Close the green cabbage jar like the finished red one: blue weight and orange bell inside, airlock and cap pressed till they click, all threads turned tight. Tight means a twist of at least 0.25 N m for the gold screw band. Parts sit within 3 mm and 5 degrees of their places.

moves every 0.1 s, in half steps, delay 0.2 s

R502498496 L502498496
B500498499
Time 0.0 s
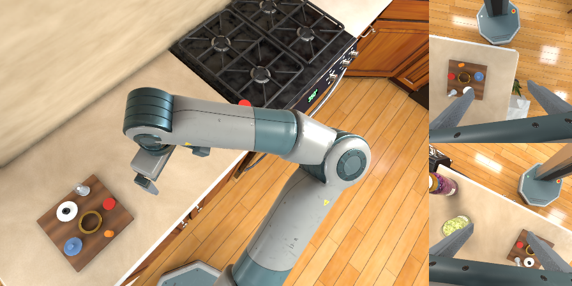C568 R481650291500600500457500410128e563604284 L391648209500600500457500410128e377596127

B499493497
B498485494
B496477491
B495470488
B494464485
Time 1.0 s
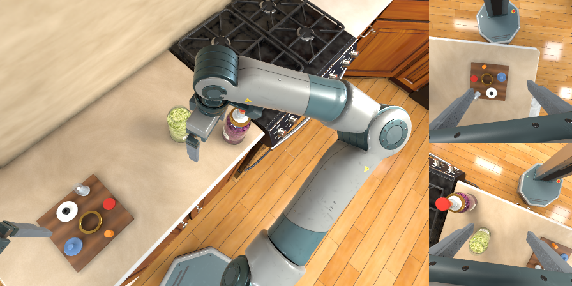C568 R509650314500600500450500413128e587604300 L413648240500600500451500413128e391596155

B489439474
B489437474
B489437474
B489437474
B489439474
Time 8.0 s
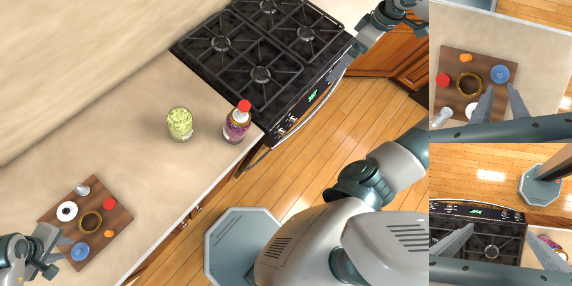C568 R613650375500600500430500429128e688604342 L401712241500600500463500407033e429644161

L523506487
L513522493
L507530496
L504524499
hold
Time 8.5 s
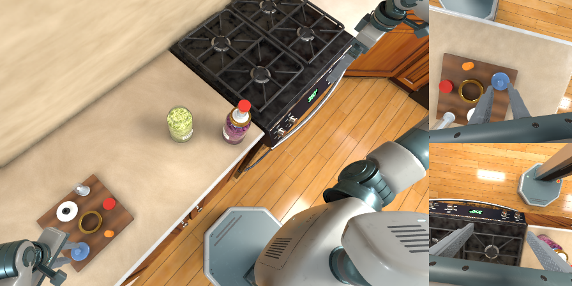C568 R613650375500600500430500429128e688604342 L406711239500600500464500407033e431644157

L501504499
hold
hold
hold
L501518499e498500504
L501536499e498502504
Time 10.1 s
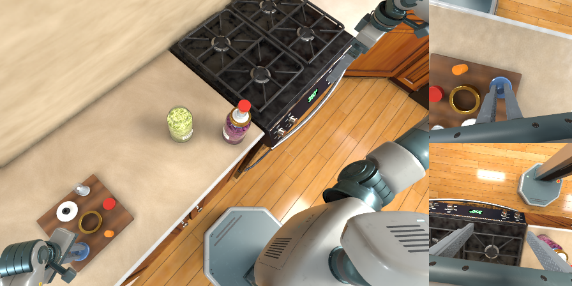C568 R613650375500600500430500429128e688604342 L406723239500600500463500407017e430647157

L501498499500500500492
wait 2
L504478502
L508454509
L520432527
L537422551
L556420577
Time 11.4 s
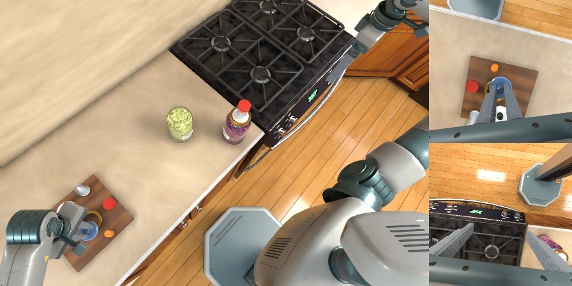C568 R613650375500600500430500429128e688604342 L418705256500600500463500407017e427640169

L586454617e496456624
L586456617
L586456617
L587456619
L587456619
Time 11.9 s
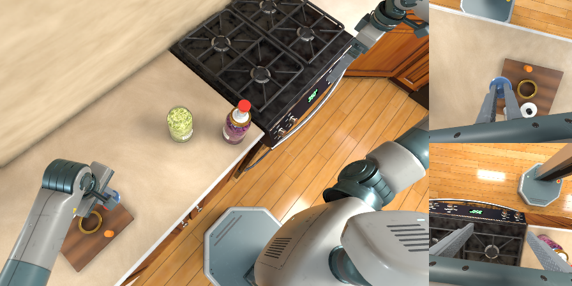C568 R613650375500600500430500429128e688604342 L435695280500600499463499407017e425631193

L587456619e530462631
L586456617e537464630
L586456617e546462630
L586458617e553468629
L586458617e560470628
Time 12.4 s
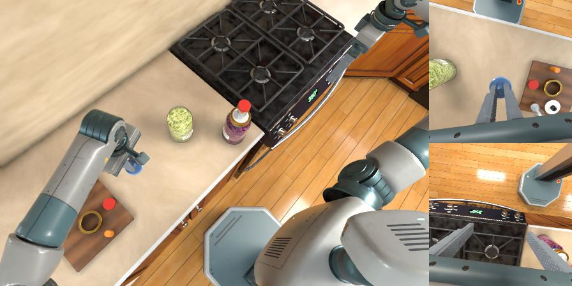C568 R613650376500600500430500429128e688604342 L451687304500600499463499407017e429623219

L586458617e567474627
L586458617e573478624
L584462616e580480620
L583466611
L573476601
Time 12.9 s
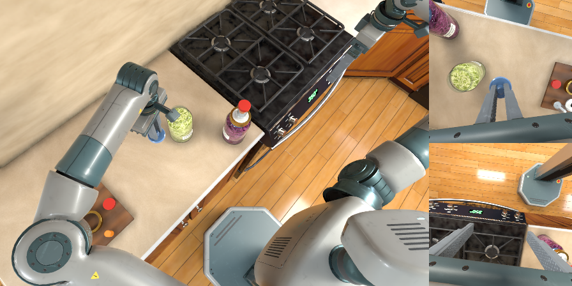C568 R613650376500600500430500429128e688604342 L468679328500600499463499407017e441617245

L564484585
L548500562
L530512541
L516524520
L507528507
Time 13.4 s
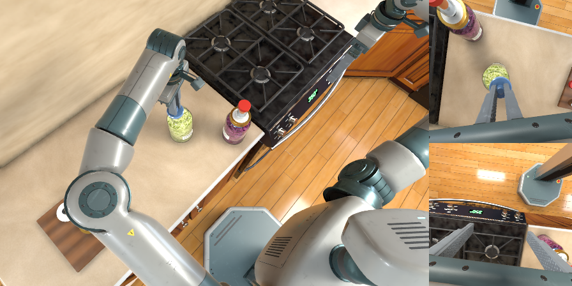C568 R613650376500600500430500429128e688604342 L481676347500600499463499407017e456615264

L503522500
L501512499
hold
hold
hold
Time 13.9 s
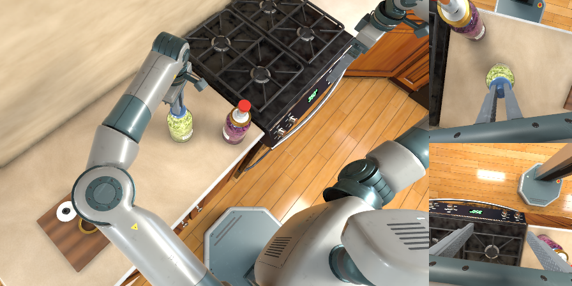C568 R613650376500600500430500429128e688604342 L482680349500600500463500407017e457618267

hold
hold
hold
L497498494
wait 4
L503506497
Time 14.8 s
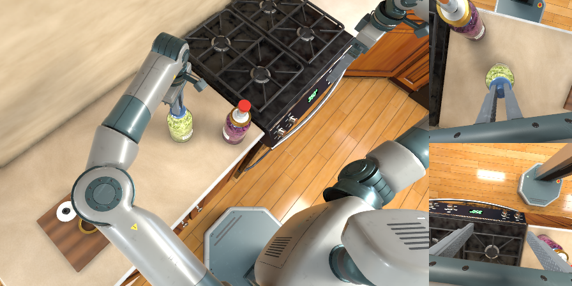C568 R613650376500600500430500429128e688604342 L482680349500600500463500407017e457618267

L504516496
L504528496
L503534497
L500540497
L500540497
L500538497
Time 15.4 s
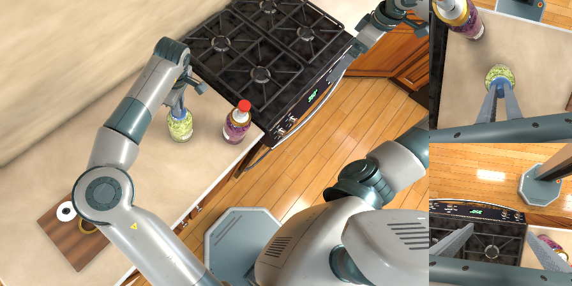C568 R613650376500600500430500429128e688604342 L483684349500600500463500407017e456620267

L502532496
L502524496
L500520497
hold
hold
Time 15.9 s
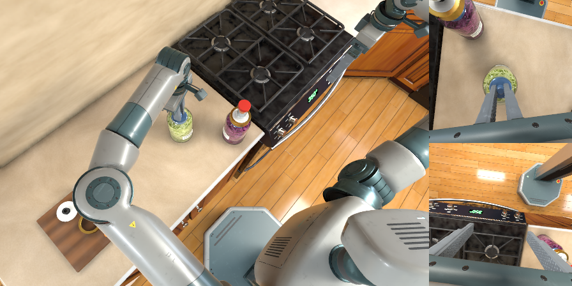C568 R613650376500600500430500429128e688604342 L483692349500600500463500407017e455624268

hold
hold
hold
L502498496500498500510
L502498496500498500508
hold
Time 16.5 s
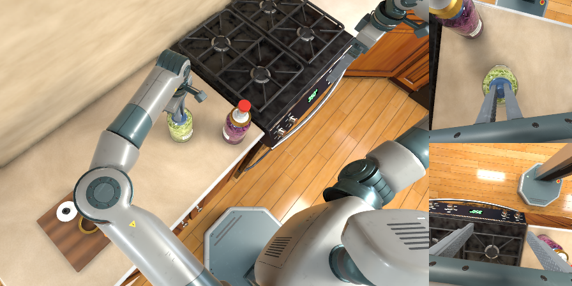C568 R613650376500600500430500429128e688604342 L483694349500600500463500407017e455625268

hold
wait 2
L500478497
L499456496
L496436493500498500500
L490430487500494500500e507460487
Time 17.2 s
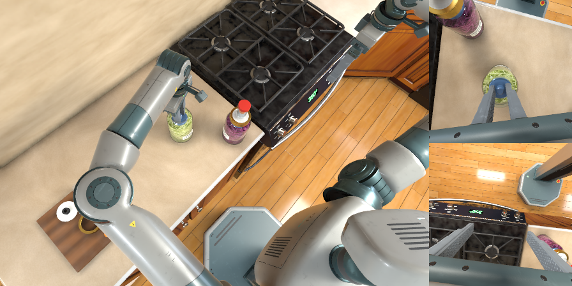C568 R613650376500600500430500429128e688604342 L483693349500600500464500407025e455625268

L474436475500488500500
L453450459500482500512
L428468438500474500500
L410484422501468499500
L398500412500462500500
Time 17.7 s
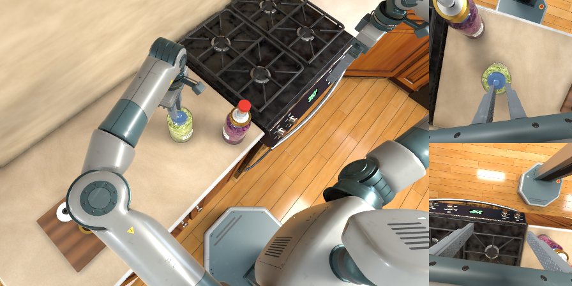C568 R613650376500600500430500429128e688604342 L479681346500600500469500405027e454618264

L392510406500458500500
L391518405500456500500e439506403
L391522405500454500500
L391526405500454500500
L391528402499452499500
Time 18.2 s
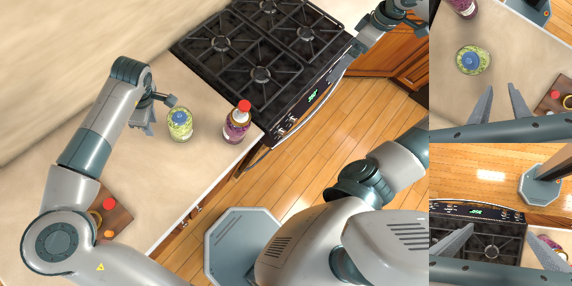C568 R613650375500600500430500429128e688604342 L460681330500600500494500400037e442617246

L390530403499452499500
L391530405499450499500e463520408
L391530405500450500500e469518411
L391530405500450500500
L391530405499452501500
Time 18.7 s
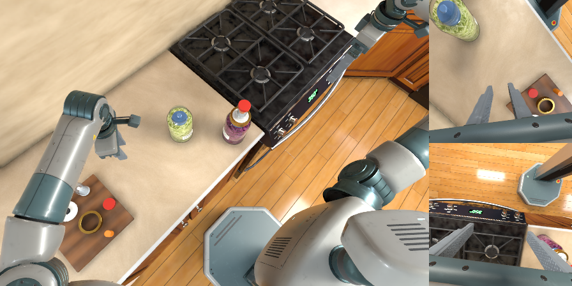C568 R613650375500600500430500429128e688604342 L438687311501600500526500404037e432621226

L391530405499452501500
L391532405499454501500
L391534405500454500500e485526426
L392540406500454500500e488526432
L394544408500456500500
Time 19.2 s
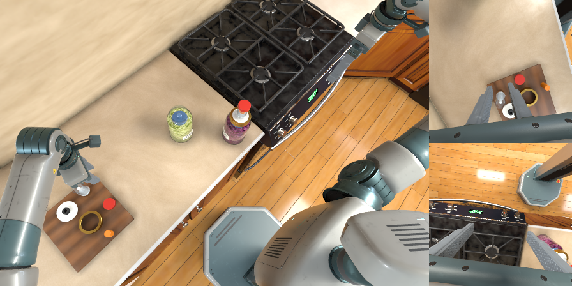C568 R613650375500600500430500429128e688604342 L417693293500600500557500418037e427626208

L399552413500458500500
L408562419499462501500
L427568437500468503500
L448572453500474503500
L471566472
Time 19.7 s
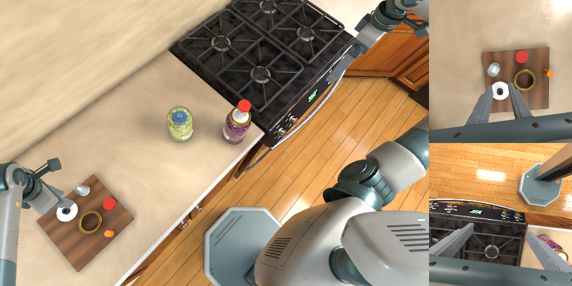C568 R613650375500600500430500429128e688604342 L396703276501600500579499438037e425632195

L486554485
L496534493500496500500
hold
hold
L501500499
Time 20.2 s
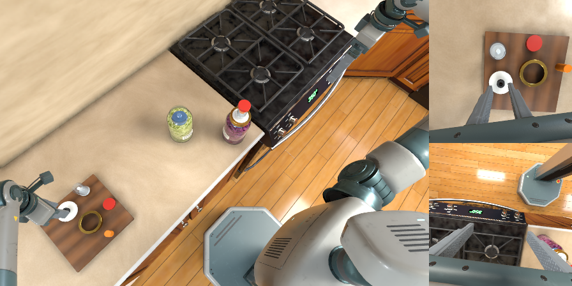C568 R613650375500600500430500429128e688604342 L389715270500600500585500448037e424638192

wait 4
L503498500
hold
L503498500
hold
hold
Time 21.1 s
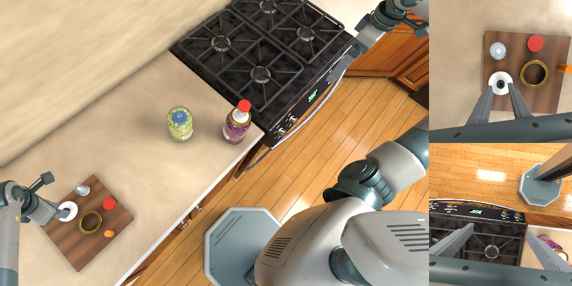C568 R613650375500600500430500429128e688604342 L389716270500600500585500448037e424639192

L503516500
L504532502
L504542502e498514510
L503540500
L501528499
hold
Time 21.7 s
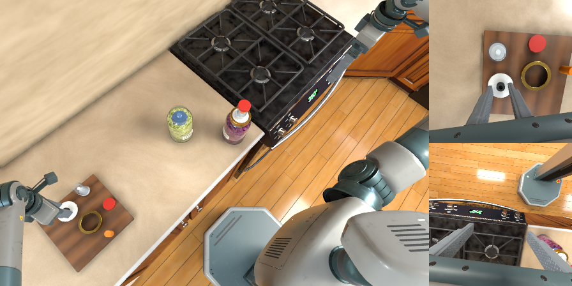C568 R613650375500600500430500429128e688604342 L390720270500600500585500448037e423640193

hold
L502500496501500501478
hold
hold
L501498499500500500500
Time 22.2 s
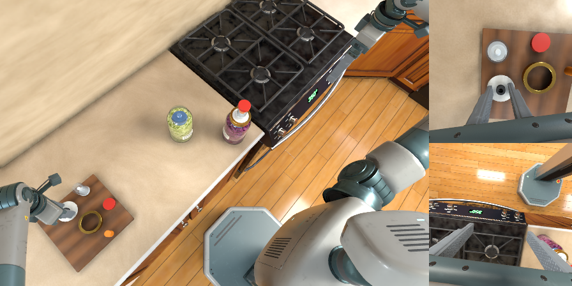C568 R613650375500600500430500429128e688604342 L390724270500600500585500448037e423641193

hold
L500498500500500500492
hold
hold
hold
L501478499
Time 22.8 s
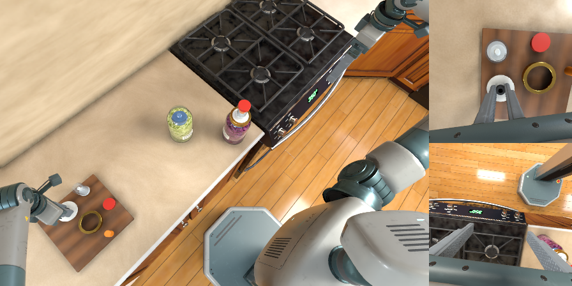C568 R613650375500600500430500429128e688604342 L390724270500600500585500448020e423641193

L503454497
L506424500
L510404505
L521386513
L533376524e511438523
L548376537
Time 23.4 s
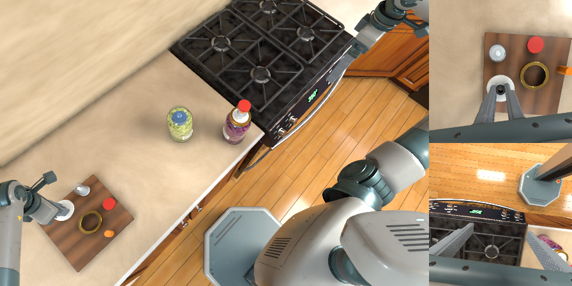C568 R613650375500600500430500429128e688604342 L390714271500600501585501448020e424637192

L562382549
L576398560
L587414569
L597432576
L604448581
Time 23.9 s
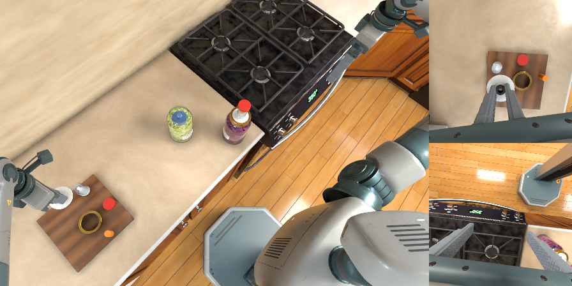C568 R613650375500600500430500429128e688604342 L399691279500600501586501448020e426626197

L608462585e519466578
L611472588e523466583
L612480590
L611484588
L611486588
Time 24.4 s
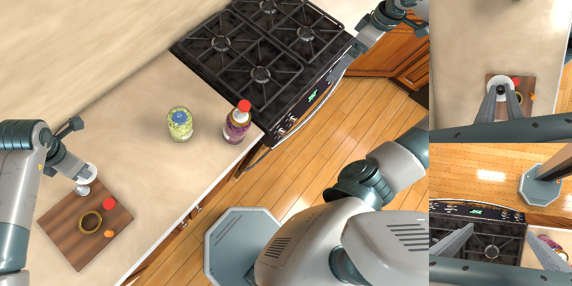C568 R613650375500600500430500429128e688604342 L419681295500600500585500448020e430618211

L611486588
L612486590e541480599
L612486590e548478600
L611486588
L612488587
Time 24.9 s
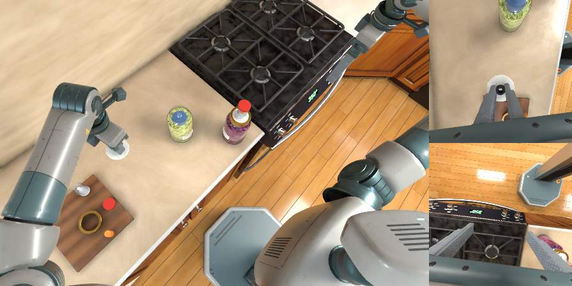C568 R613650376500600500430500429128e688604342 L441678314500600500585500448020e436613229

L612488587
L611490588
L609492587
L606496584
L594502574e568500587
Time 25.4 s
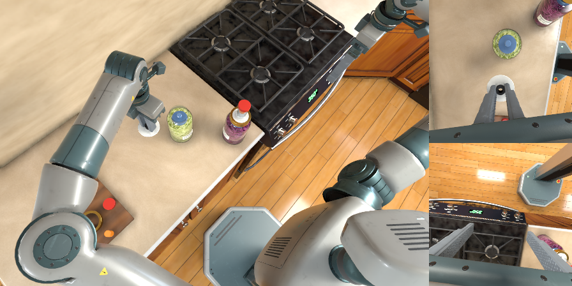C568 R613650376500600500430500429128e688604342 L463676333500600500585500448020e447610248

L580508562
L557516543
L537522528
L518528513
L507530504500500500500
